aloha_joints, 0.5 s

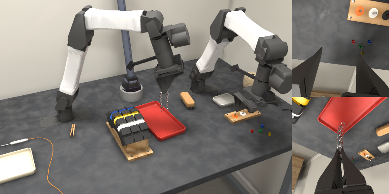R joints 59 18 71 71 91 -3, 265 30 174, 19 28 -94, -87 49 -4, 6. L joints 0 27 71 85 88 0, 397 294 123, -5 -3 -100, 1 100 -3, 75. Camera 1135 -380 757, -78 31 -54, 36 93 0
[0.003, 0.477, 1.233, 1.477, 1.543, -0.005, 1.00, 1.030, 0.323, 1.234, 1.243, 1.594, -0.044, 0.08]

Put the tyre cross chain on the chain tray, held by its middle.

[0.003, 0.477, 1.233, 1.477, 1.543, -0.005, 1.00, 1.037, 0.393, 1.248, 1.222, 1.590, 0.036, 0.00]
